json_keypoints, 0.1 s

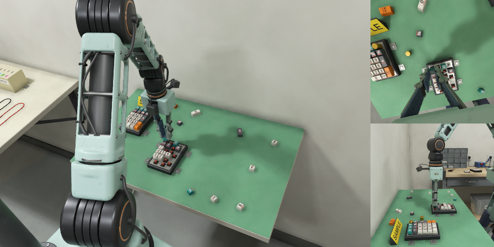R 465 220 68, 1 0 -100, 13 -99 0, 16. Base. Camera -105 -338 847, 57 46 -69, 55 -83 -10
{"arm": {"points": [463.5, 219.4, 187.7, 462.5, 237.7, 67.8, 467.0, 202.3, 67.7]}, "base": [0.0, 0.0, 0.000]}

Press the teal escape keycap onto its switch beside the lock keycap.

{"arm": {"points": [463.5, 219.4, 178.9, 463.0, 233.8, 58.9, 466.5, 206.1, 58.8]}, "base": [0.0, -0.1, 0.000]}
